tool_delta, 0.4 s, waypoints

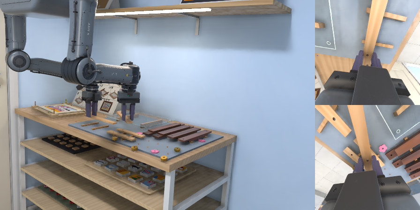R -119 312 1309, 0 100 0, 94 0 35, 27. L -326 346 1485, 0 100 -1, -63 -1 -77, 27. Base. Camera 402, 1 18 98, 100 -6 0

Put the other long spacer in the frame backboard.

R498509500500500500473 L498541467500500465473 B500500500
